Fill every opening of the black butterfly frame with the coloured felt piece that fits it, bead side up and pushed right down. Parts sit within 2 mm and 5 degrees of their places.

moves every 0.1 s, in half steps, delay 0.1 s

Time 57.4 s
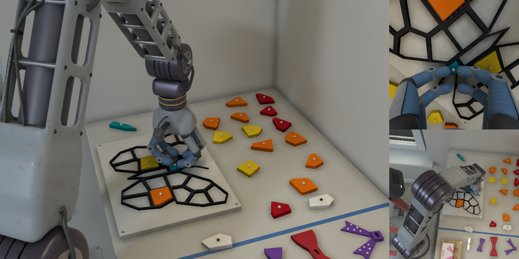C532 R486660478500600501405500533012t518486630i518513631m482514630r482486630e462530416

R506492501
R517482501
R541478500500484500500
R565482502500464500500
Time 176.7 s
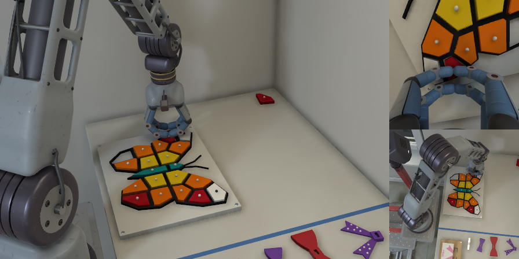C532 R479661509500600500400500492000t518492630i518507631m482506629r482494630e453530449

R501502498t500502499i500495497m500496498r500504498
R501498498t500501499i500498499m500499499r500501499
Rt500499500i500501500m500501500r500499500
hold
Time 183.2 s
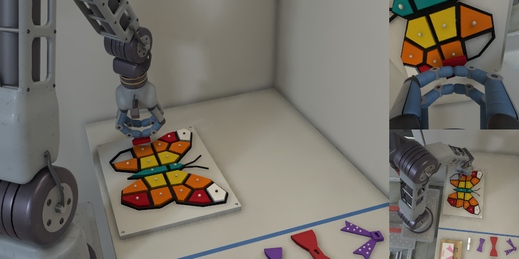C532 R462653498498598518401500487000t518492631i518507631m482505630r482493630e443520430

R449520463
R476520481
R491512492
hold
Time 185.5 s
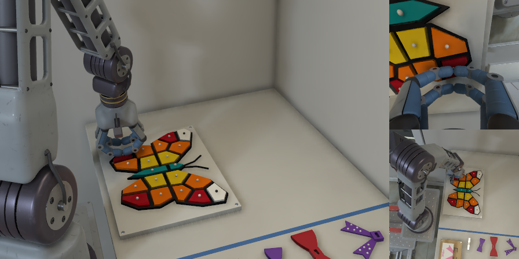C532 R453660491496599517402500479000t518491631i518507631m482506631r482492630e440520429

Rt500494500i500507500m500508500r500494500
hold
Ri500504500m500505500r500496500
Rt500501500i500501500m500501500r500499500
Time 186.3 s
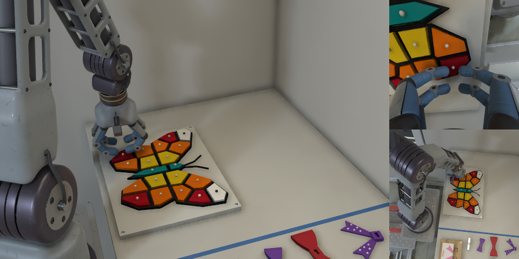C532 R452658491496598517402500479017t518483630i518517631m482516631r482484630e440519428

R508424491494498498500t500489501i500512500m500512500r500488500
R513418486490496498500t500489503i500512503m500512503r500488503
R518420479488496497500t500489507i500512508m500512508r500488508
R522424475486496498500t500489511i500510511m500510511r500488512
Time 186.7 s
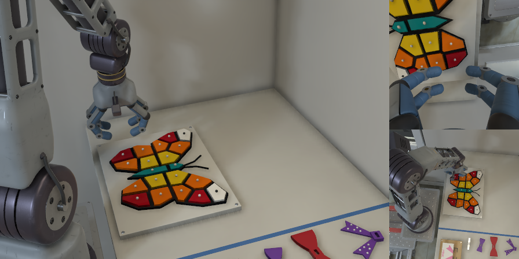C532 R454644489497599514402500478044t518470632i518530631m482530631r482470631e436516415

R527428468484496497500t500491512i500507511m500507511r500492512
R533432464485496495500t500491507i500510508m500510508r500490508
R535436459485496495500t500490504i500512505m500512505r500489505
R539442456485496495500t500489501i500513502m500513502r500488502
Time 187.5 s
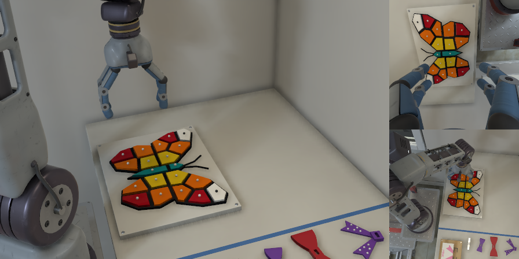C532 R468618472502600494404500473099t518443647i518558647m482558647r482442647e431515399

R550478441486496496500t500490500i500511500m500511500r500488500
R546486444488496497500t500492500i500509500m500508500r500491500
R536492457
R525496472t500497500r500499500
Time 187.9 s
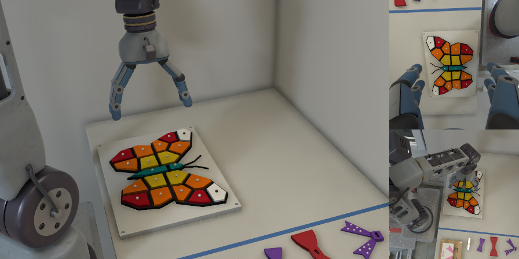C532 R478613460504599485405500470126t518429647i518572647m482572647r482427647e429515396

R513500484
hold
hold
hold
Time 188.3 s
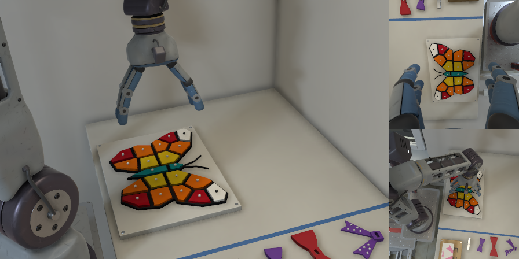C532 R481613456505599484405500470126t518426647i518574647m482574647r482426647e428515395

hold
hold
hold
hold
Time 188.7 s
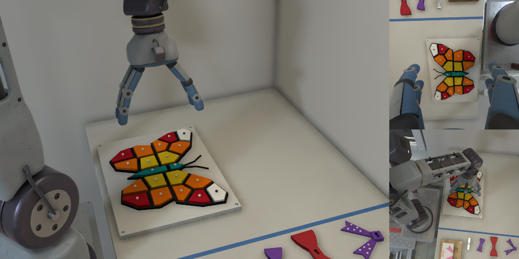C532 R481613456505599484405500470126t518426647i518574647m482574647r482426647e428515395

hold
hold
hold
hold
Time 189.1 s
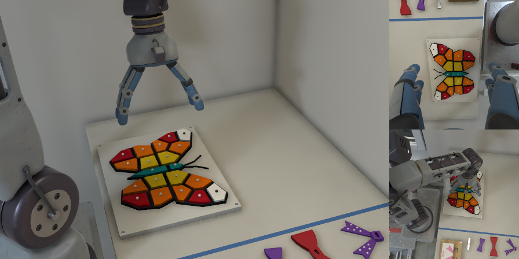C532 R481613456505599484405500470126t518426647i518574647m482574647r482426647e428515395

done
